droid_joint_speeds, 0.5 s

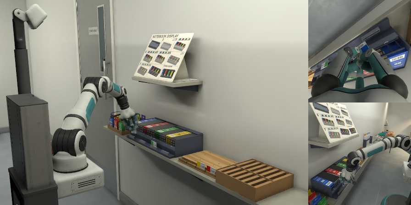R joints -45 51 57 -17 62 51, 631 482 85, 31 -5 -95, 95 2 31, 2, tips 0 -2 143, -14 4 118, 7 11 148, -6 11 148, 20 7 92. Torso joints 559. Base. Camera -347 -1274 637, 54 82 -19, 84 -55 -2

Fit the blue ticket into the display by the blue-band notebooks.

[-0.08, 0.20, -0.27, -0.11, 0.01, 0.13, 1.00, 0.000, -0.003, 0.001, 0.000, 0.000, 0.000, 0.000, 0.000, 0.000, 0.000, 0.000, 0.000, 0.000, 0.000, 0.000, 0.000, 0.000, 0.000, 0.000]
